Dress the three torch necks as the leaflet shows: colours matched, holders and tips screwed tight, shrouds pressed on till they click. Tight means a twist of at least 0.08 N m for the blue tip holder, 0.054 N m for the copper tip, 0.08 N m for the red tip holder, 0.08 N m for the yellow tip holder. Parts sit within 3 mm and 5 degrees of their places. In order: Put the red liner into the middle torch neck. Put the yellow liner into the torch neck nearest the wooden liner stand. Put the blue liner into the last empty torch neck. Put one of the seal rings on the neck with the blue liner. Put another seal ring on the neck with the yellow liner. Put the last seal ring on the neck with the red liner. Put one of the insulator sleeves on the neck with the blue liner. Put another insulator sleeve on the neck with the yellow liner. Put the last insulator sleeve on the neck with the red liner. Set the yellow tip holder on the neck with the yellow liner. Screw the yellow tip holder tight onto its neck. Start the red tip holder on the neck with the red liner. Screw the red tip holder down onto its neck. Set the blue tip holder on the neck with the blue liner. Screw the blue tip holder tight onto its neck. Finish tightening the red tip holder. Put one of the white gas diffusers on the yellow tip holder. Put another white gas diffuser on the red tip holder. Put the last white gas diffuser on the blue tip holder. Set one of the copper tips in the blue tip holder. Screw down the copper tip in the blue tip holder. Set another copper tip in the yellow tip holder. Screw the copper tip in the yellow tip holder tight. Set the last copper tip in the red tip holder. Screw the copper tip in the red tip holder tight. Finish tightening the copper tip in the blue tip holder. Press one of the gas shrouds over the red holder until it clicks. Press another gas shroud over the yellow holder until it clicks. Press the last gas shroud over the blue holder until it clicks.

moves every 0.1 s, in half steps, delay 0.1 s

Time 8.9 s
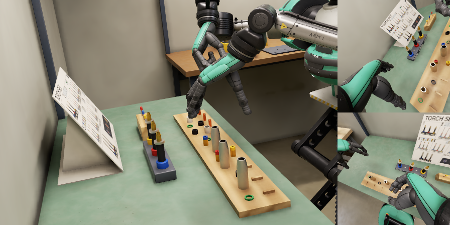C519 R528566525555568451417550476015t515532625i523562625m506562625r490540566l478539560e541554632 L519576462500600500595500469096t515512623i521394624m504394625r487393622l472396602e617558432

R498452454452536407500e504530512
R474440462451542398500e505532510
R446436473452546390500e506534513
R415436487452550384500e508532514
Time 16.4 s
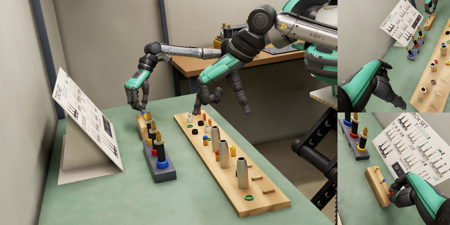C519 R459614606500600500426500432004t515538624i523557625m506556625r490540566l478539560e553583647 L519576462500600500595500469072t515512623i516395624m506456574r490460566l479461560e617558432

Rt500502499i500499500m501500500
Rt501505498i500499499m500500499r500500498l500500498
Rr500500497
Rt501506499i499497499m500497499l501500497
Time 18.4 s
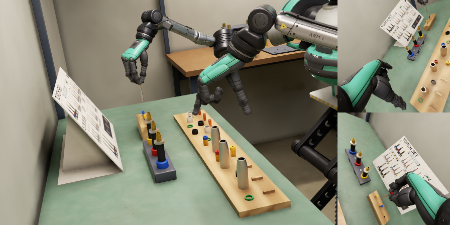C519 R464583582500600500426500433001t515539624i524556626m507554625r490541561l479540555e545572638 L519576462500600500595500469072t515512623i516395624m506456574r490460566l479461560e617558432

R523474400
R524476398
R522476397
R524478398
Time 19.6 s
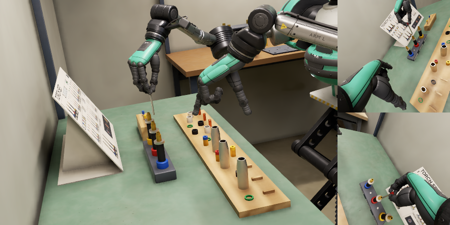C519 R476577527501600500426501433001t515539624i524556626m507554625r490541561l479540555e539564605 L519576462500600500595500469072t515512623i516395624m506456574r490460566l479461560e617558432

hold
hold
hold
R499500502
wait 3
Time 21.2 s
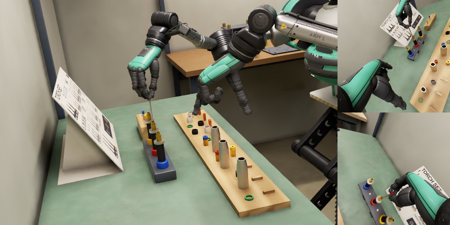C519 R475581527499600497426497433001t515539624i524556626m507554625r490541561l479540555e539568606 L519576462500600500595500469072t515512623i516395624m506456574r490460566l479461560e617558432

R503504499
R501504498
R501504498
R501504498
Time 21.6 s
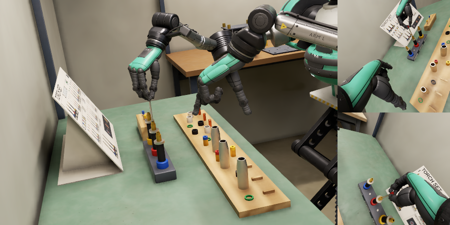C519 R475582527498600497426496433001t515539624i524556626m507554625r490541561l479540555e540569607 L519576462500600500595500469072t515512623i516395624m506456574r490460566l479461560e617558432

R500506500t501505499r500500499
R500504500
R502504501
R502502501
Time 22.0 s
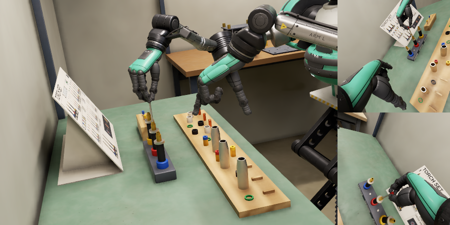C519 R475583527498600497426496433000t515539625i524556626m507554625r490541561l479540555e540569607 L519576462500600500595500469072t515512623i516395624m506456574r490460566l479461560e617558432

hold
hold
R500508500
R500520500
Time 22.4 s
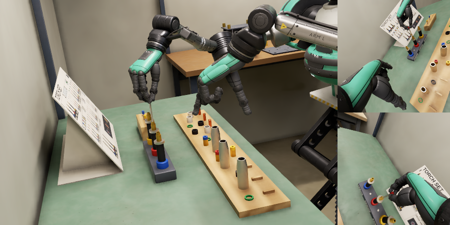C519 R475583527498600497426496433000t515540625i524556626m507554625r490541560l479540555e540570607 L519576462500600500595500469072t515512623i516395624m506456574r490460566l479461560e617558432

R500536500
R500548500
R500554500
R502554501
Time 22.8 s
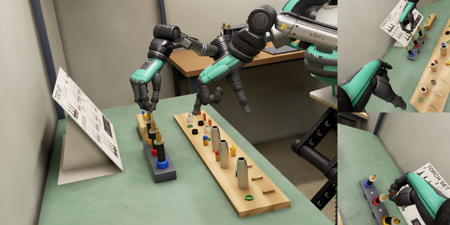C519 R475592527498600497426497433000t515540625i524556626m507554625r490541560l479540555e540573608 L519576462500600500595500469072t515512623i516395624m506456574r490460566l479461560e617558432

R502540501
R499524502498502499500t501503499i500498499m500499499
R499510502498504499500t500501500i500499500m500499500
R500504500500508500500t500499500i500501500m500501500
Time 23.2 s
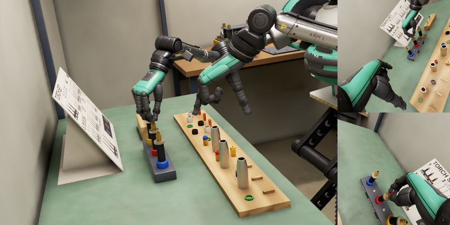C519 R475599527498600496426496433001t516539625i524555625m507554624r490541560l479540555e542578609 L519576462500600500595500469072t515512623i516395624m506456574r490460566l479461560e617558432

R500504500t500499500i500502500m500502501
Rt500498500i500502500m500503501
Rt500498500i500503500m500504501
Rt500494499i500505500m500508501r500500501l500500501
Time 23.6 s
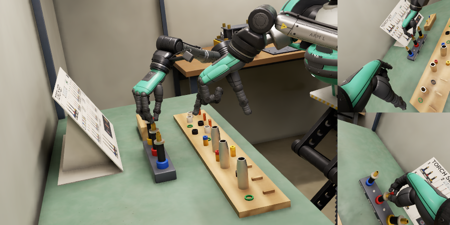C519 R475599527498600496424496435004t515537625i524558626m506554624r490541560l479540555e542578609 L519576462500600500595500469072t515512623i516395624m506456574r490460566l479461560e617558432

Rm500511502r500500502l500500502
Rm500506501r500499504l500499503
R500496500m500501500 Lt500497501i500502501
R502484501l500499502 Lt500492501i500508501
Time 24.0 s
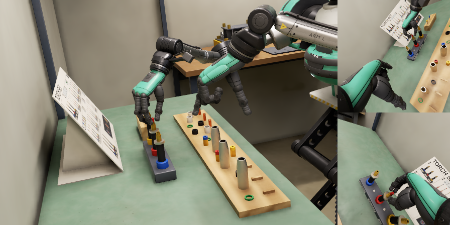C519 R475599527498600497424496435016t515532624i524562626m506563626r491540563l478540557e542578609 L519576462500600500595500469072t515512623i516395624m506456574r490460566l479461560e617558432

R501472503r500500502 Lt500489501i500511501
R498466510l500500501 Lt500488500i500512500
R496470522 Lt500490498i500513492
R491482546503498499500 Lt500489492i500514485
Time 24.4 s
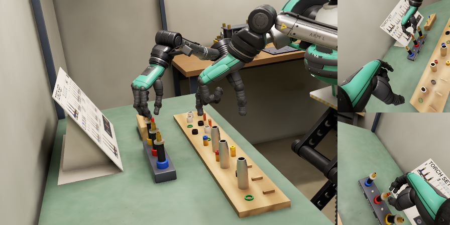C519 R474594529498600497424496436016t515531624i524562626m506562625r491540566l478539559e541576609 L519576462500600500595500469052t515499624i516408625m506456574r490460566l479461560e617558432

R486494565 Lt500487483i500512484
R483506585e503504559 Li501510490
R481512595501498498500 Lt500491489i501510496
R479514601503498497500 Lt501490496i501506499
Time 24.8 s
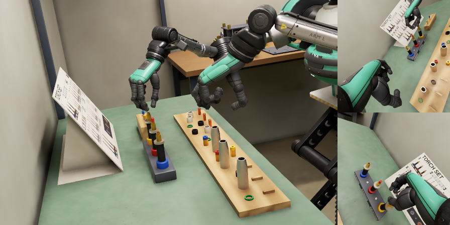C519 R472593543498600498424497435016t515531624i524562626m507562625r491540566l478539559e541577618 L519576462500600500595500469029t516485608i516425608m506456574r490460566l479461560e617558432

R479516601503498497500 Lt501496499i501505498m500500499r500500499l500500499
R480522599503498499500 Lt501500500i500502500m500500501r500499500l500499500
R480526597503498499500 Lt500499500m500500501l500499500
R482538592 Li500500501l500500501
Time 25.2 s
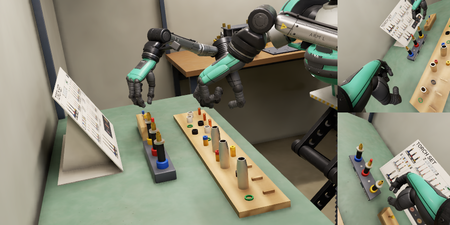C519 R467598564499600500425499433016t515531624i524562626m507562625r491540566l478539559e544578630 L519576462500600500595500469021t517480606i517431607m506456574r490460566l479461559e617558432

R484548582501498498500 Lt500496500
R487548562 Lt501495499i501505498m500500498r500500499l500500499
R491538541 Lt501490497i502510496m500500497r500500497l501500497
R495520519 Lt500499500i500499500m500500499r500501500l501500500
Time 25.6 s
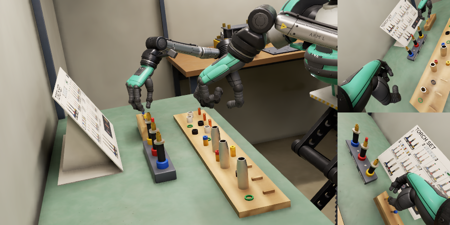C519 R464607580500600500426500433016t515531624i524562626m507562625r491540566l478539559e549582639 L519576462500600500595500469015t517475606i518434607m506456574r490459566l478461559e617558432

R499506508 Lt500502501m500500501l500500501
Lr500500502
hold
hold
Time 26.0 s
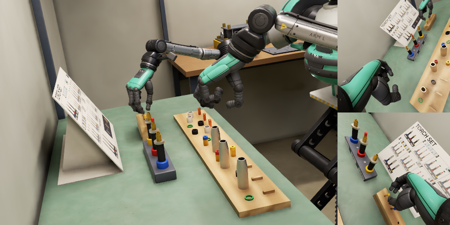C519 R464609581500600500426500433016t515531624i524562626m507562625r491540566l478539559e550583640 L519576462500600500595500469016t517474606i517431607m506456574r490460566l478461560e617558432

R501508498t500502500i500498500m500498500
R503518499i499498499m500498499l501500500
R503524499t500503499i499497499m500498499r499500498l501500498
R500522500t499500500i500499500m500499500r499500500l500500501
R500514500t500502499i500498500m500499500r500500499l500500499
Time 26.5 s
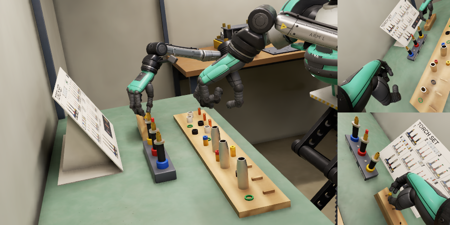C519 R464612581500600500426500433012t515533624i523560625m506560625r490540566l479539559e550584640 L519576462500600500595500469016t517475606i517431607m506456574r490460566l478461560e617558432

R500508500t500502500r500501498l500500499
R500504500499500502500t500500501i500501500m500500501r500500501l500500501
Rt500501500i500499500m500499500r500500501l500500501
Rt500498501i500502501m500501501r500500502
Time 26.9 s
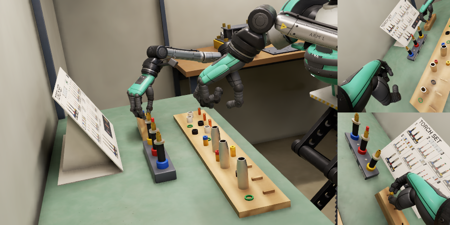C519 R464614581500600500426500433009t515535624i523559625m506560625r490540564l478539558e551585640 L519576462500600500595500469016t517475606i517431607m506456574r490460566l478461560e617558432

Rt500502500i500498500m500497500
Rt500503500i500495500m500495500
Rt500505500m500494500
Rt500504500i500495500m500494500
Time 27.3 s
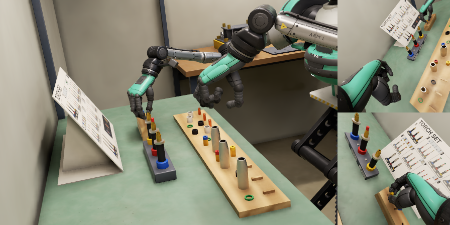C519 R464614581500600500426500433005t515537624i524556625m507556625r490540566l478539559e551585640 L519576462500600500595500469016t517475606i517431607m506456574r490460566l478461560e617558432

Rt500499500i500495500m500495500
Rt500503499i500498499m500498499r500500499
Rt500504498m500500498r500500497l501500498
Rt500507499i499498499m500498499
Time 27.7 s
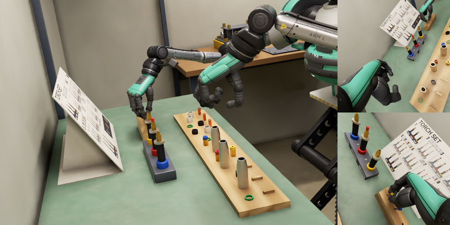C519 R464614581500600500426500433002t515536624i524553626m507553626r490540565l478539559e551585640 L519576462500600500595500469016t517475606i517431607m506456574r490460566l478461560e617558432

Rr500500497l501500497
Ri499496499m499497499r500501498l500501498
Rr500501498
R502496501l500501499
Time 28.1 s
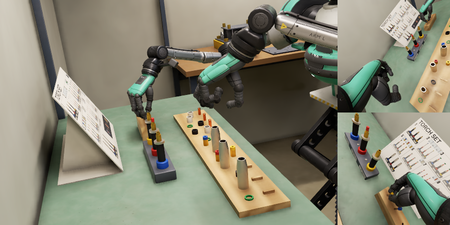C519 R464614581500600500426500433000t515538625i524554626m506553626r490541562l479540556e551585640 L519576462500600500595500469016t517475606i517431607m506456574r490460566l478461560e617558432

R502484501
R500464500
R500434500
R501408496e480460497
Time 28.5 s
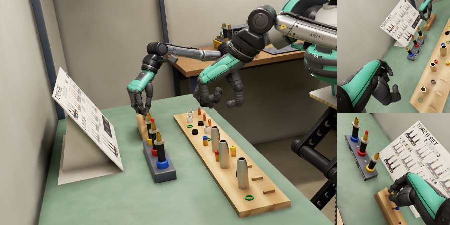C519 R464609581500600500426500433000t515539625i524554626m506553625r490541561l479540555e550584640 L519576462500600500595500469016t517475606i517431607m506456574r490460566l478461560e617558432

R503398486e476454489
R505402476e476456478
R508416456
R513430438
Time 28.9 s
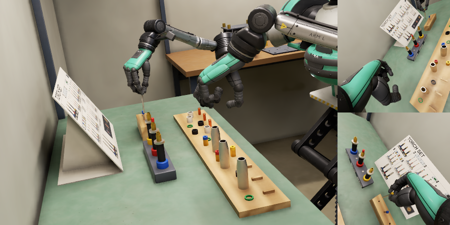C519 R465589578500600500426500433000t515539625i524554626m506553625r490541561l479540555e546575638 L519576462500600500595500469016t517475606i517431607m506456574r490460566l478461560e617558432

R515442420
R516450412
R516468412
R517486421
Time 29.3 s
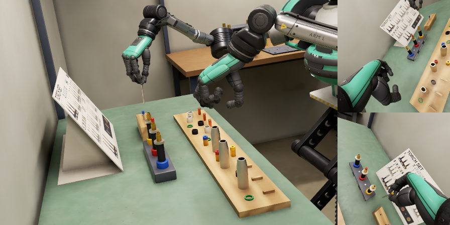C519 R468577561500600500426500433000t515539625i524554626m506553625r490541561l479540555e541569628 L519576462500600500595500469016t517475606i517431607m506456574r490460566l478461560e617558432

R513508438
R509518460
R503518480
hold
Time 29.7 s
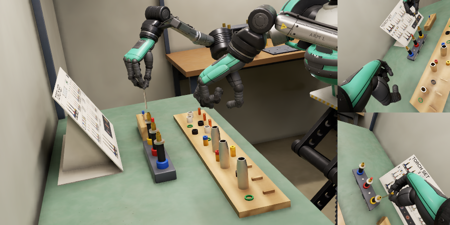C519 R470579549500600500426500433000t515539625i524554626m506553625r490541561l479540555e540568620 L519576462500600500595500469016t517475606i517431607m506456574r490460566l478461560e617558432

hold
R502500501
hold
hold
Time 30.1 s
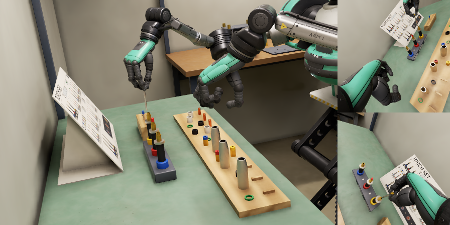C519 R470580549500600500426500433000t515539625i524554626m506553625r490541561l479540555e540569619 L519576462500600500595500469016t517475606i517431607m506456574r490460566l478461560e617558432

hold
R502500501500498496500
R504502501500498494500
R502504501500500496500
R500506500
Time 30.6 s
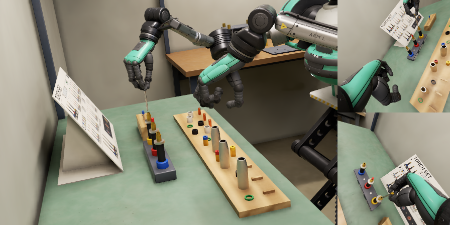C519 R470580549502600500427501432000t515539625i524554626m506553625r490541561l479540555e540569619 L519576462500600500595500469016t517475606i517431607m506456574r490460566l478461560e617558432

R500506500
R502506501
R502506501
R500506500
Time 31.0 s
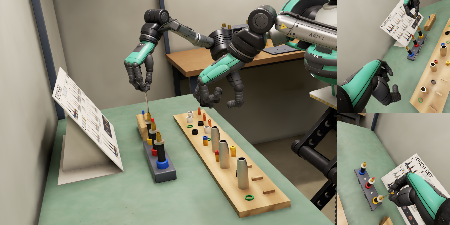C519 R470581549503600499426502432000t515539625i524554626m506553625r490541561l479540555e540569619 L519576462500600500595500469016t517475606i517431607m506456574r490460566l478461560e617558432

R500506500
R500504500
R500502500
hold
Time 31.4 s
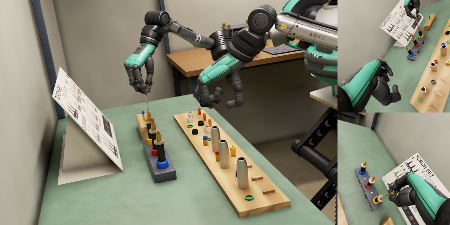C519 R470583549503600500426502432000t515539625i524554626m506553625r490541561l479540555e540570619 L519576462500600500595500469016t517475606i517431607m506456574r490460566l478461560e617558432

hold
hold
R502508501
R502520501
R500536500
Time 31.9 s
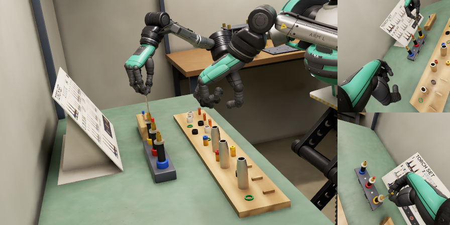C519 R470584549503600500426502432000t515539625i524554626m506553625r490541561l479540555e540571619 L519576462500600500595500469016t517475606i517431607m506456574r490460566l478461560e617558432

R500548500
R500556500e508524514
R499554502
R499538502
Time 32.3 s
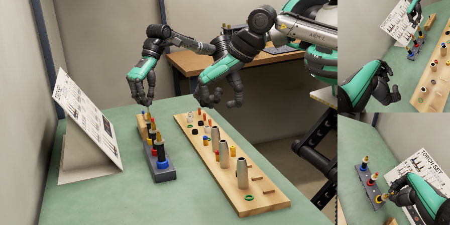C519 R470594549503600500426502432000t515539625i524554626m506553625r490541561l479540555e541575621 L519576462500600500595500469016t517475606i517431607m506456574r490460566l478461560e617558432

R502522501
R503508499500504500500t500502499i500500499m500500499r500500501l500499501
R502504501500508500500t500497499i500504500m501505500r500500502l500499503
R500500500t500494499i501508500m501509500r500500503l500499504
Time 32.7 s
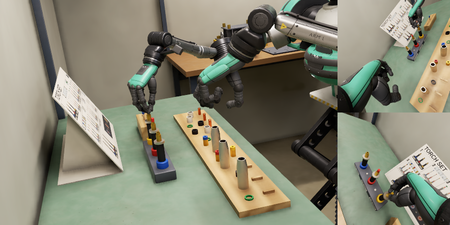C519 R470599549503600500425502434000t515538625i524554625m506553625r490541562l478540556e542578622 L519576462500600500595500469016t517475606i517431607m506456574r490460566l478461560e617558432

Rt500493500i500507500l501499503
Rm500506500r500500502l500500502
Rm500502500
R502496501r500499501
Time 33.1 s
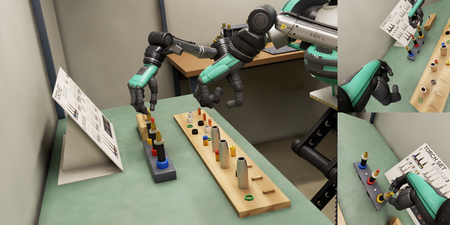C519 R470599549503600499424502435015t515532624i524562625m507562625r490541565l479539559e542578622 L519576462500600500595500469016t517475606i517431607m506456574r490460566l478461560e617558432

R502484501r500499501
R499472502l501500500
R498466510
R495470524
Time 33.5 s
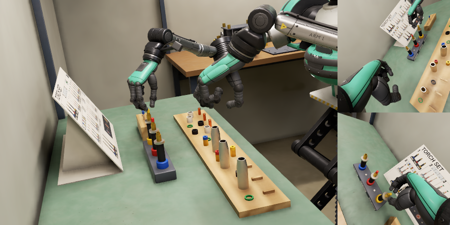C519 R470595549503600499424502435016t515531624i524562625m507562625r490540566l479539560e542577622 L519576462500600500595500469016t517475606i517431607m506456574r490460566l478461560e617558432

R491484548499500502500
R486500570499498502500
R484510588
R480516597501498503500
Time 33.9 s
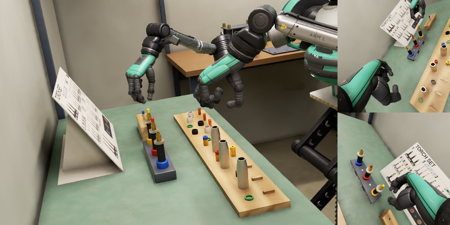C519 R468593560502600499424501434016t515531624i524562625m507562625r490540566l479539560e543576627 L519576462500600500595500469016t517475606i517431607m506456574r490460566l478461560e617558432

R479522601
R480530599
R482542594500498500500
R484552582e525512542
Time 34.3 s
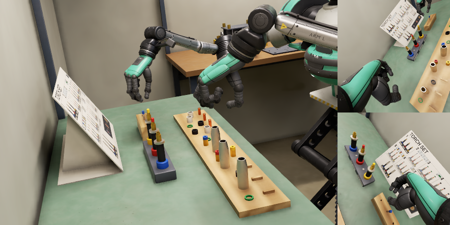C519 R464598581501600500425500434016t515531624i524562625m507562625r490540566l479539560e547578638 L519576462500600500595500469016t517475606i517431607m506456574r490460566l478461560e617558432

R487550562
R493538542
R497522520
hold
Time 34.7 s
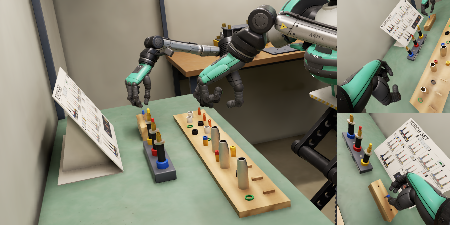C519 R462608593501600500426500433016t515531624i524562625m507562625r490540566l479539560e551581645 L519576462500600500595500469016t517475606i517431607m506456574r490460566l478461560e617558432

R500500500
hold
hold
R500512500501498503500t500502500i499499500
R498522499t500505499i499498500m500498500r500500498l500500498
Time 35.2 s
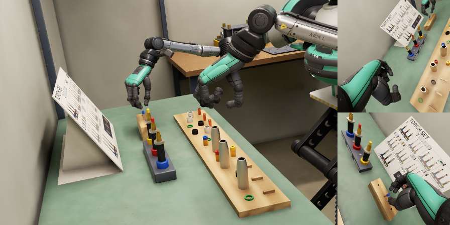C519 R461608593500600500426500433016t515531624i524562625m507562625r490540566l479539560e551581645 L519576462500600500595500469016t517475606i517431607m506456574r490460566l478461560e617558432

R498528499t500501500i500499500m499500500r499500500l500500499
R500526500t500503499i500498499m500498499r500500499l500500499
R500518500t500499500i500499500m500499500r500500501l500500501
R500510500t500502500i500499500m500498500l501500500
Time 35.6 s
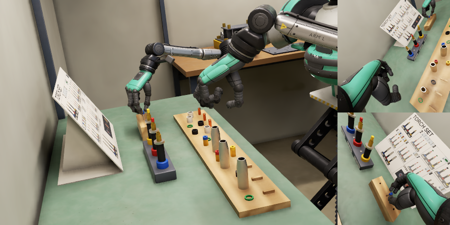C519 R461614593500600500426500433011t515535624i524560625m506561625r490540565l479539559e552583645 L519576462500600500595500469016t517475606i517431607m506456574r490460566l478461560e617558432

Rt500502500i500499500r500501498l500500498
Rr500500497
Rt500500501i500498500m500498500r500500501l500500501
Rt500502501i500497501m500496501
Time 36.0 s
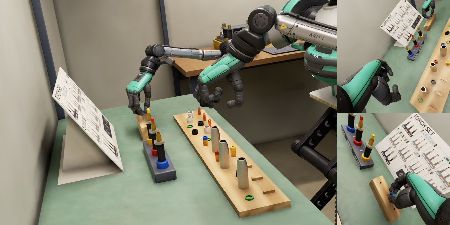C519 R461615593500600500426500433008t515536624i523559625m506560625r490540563l479539557e552583645 L519576462500600500595500469016t517475606i517431607m506456574r490460566l478461560e617558432

Rt500503500i500497500
Rt500505500i500495500m500495500
Rt500505500i500494500m500494500
Rt500502499i500499499m500499499
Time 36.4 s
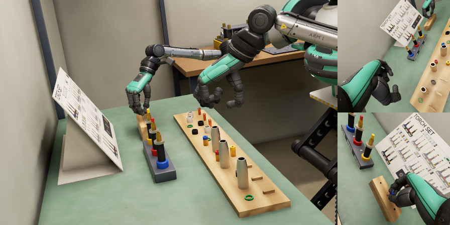C519 R461614593499600500426500433002t515538625i524556626m506555626r490540566l479539559e552583645 L519576462500600500595500469016t517475606i517431607m506456574r490460566l478461560e617558432

Rt500504498i499499499m500499499r500500498l500500498
Rr500500497
Rt501507498i499495499m500496499l500500497
Rr500500497
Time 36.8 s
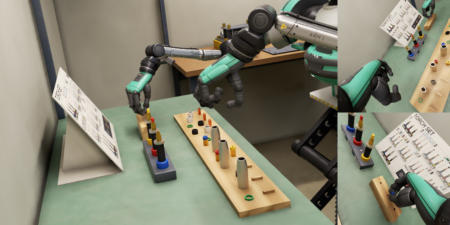C519 R461614593500600500426500433001t515539624i524556626m506554625r490540564l479539558e552583645 L519576462500600500595500469016t517475606i517431607m506456574r490460566l478461560e617558432

hold
R500496500r500501498l500501499
R502484501
R502464501
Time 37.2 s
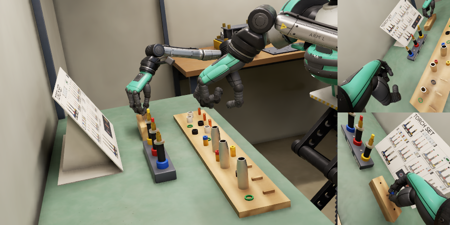C519 R461614593500600500426500433000t515539624i524554626m506553626r490541561l478540556e552583645 L519576462500600500595500469016t517475606i517431607m506456574r490460566l478461560e617558432

R500434500
R501408498
R502398488
R505404474
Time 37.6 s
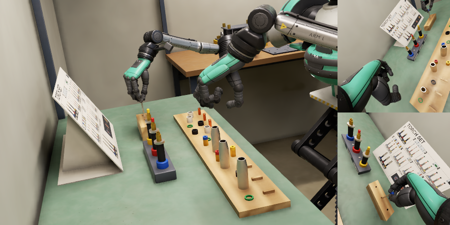C519 R461599593499600500426500433000t515539624i524554626m506553626r490541561l478540555e550579644 L519576462500600500595500469016t517475606i517431607m506456574r490460566l478461560e617558432

R511418455
R513430437
R517444421e478472462
R519454409e480474458
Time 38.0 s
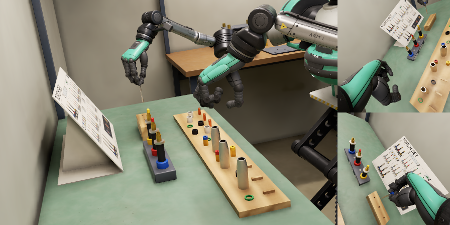C519 R463583582499600500426500433000t515539624i524554626m506553626r490541561l478540555e545572639 L519576462500600500595500469016t517475606i517431607m506456574r490460566l478461560e617558432

R522464403
R523470400
R524474398
R523478395
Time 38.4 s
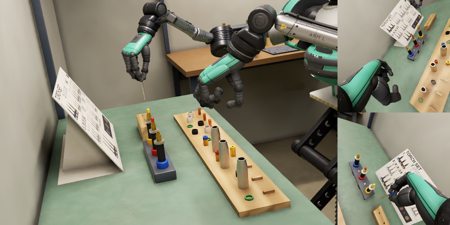C519 R468576562500600500426500433000t515539624i524554626m506553626r490541561l478540555e541567629 L519576462500600500595500469016t517475606i517431607m506456574r490460566l478461560e617558432

R523478395
R523480395
R524484396
R523486395
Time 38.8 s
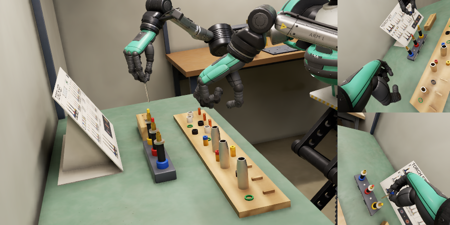C519 R472571540500600500426500433000t515539624i524554626m506553626r490541561l478540555e539563614 L519576462500600500595500469016t517475606i517431607m506456574r490460566l478461560e617558432

R523494395
R523502395
R522522402
R521538412
